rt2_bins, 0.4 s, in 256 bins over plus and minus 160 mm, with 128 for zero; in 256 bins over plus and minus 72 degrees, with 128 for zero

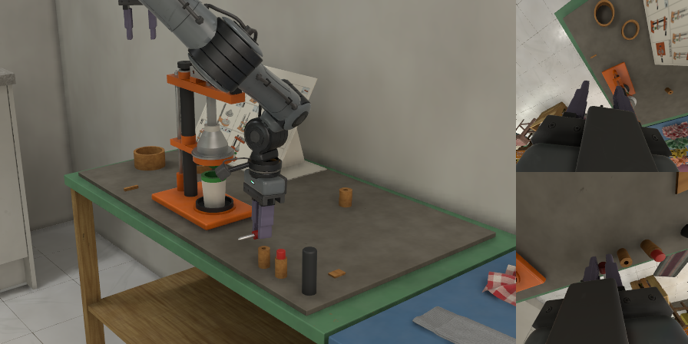R 387 -279 841, -6 0 -100, -19 -98 1, 16. L 415 244 1182, 0 0 -100, 80 -60 0, 47. Base. Camera -472 -1411 1467, 57 75 -33, 80 -60 -1

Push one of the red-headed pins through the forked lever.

0 98 144 151 119 119 178 255 128 128 128 128 128 128 128 128 128 128
